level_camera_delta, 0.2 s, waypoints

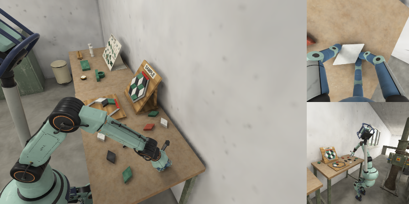R 91 852 499, 38 90 21, 37 6 -93, 32, tips 0 -53 147, 8 6 147, -8 6 148. Base. Camera 871, 2 63 77, 100 -3 0

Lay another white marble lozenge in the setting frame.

R500500500500500500485t500511499i498495498m499495498 B500500500
